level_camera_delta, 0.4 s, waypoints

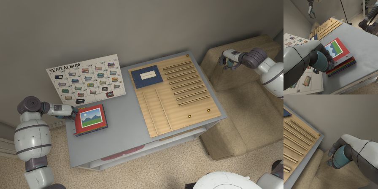R 535 907 658, 11 99 6, -30 -3 95, 13, tips 21 42 154, 30 75 154, 6 75 154. L -432 992 334, 4 100 2, -96 4 -28, 0, tips 21 -49 154, 30 -65 154, 5 -69 156. Base. Camera 1080, 0 90 44, 100 0 0

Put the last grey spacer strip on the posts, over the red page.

R500500500500500500499t500500500i500501500m500500500 L500505500t501487496i500506497m500506497 B500500500
